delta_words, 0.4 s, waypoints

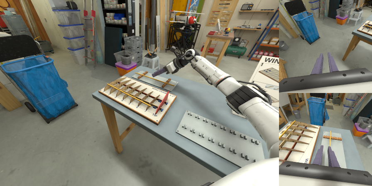R 109 349 659, -63 64 44, 58 1 82, 20. L -520 265 134, -22 67 71, 96 0 29, 20. Base. Head -24 38. Camera 411, 0 62 79, 100 0 0

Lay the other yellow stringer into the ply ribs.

R right 16 down 20 away 18 tipright 1 L right 0 B500500500 E500500
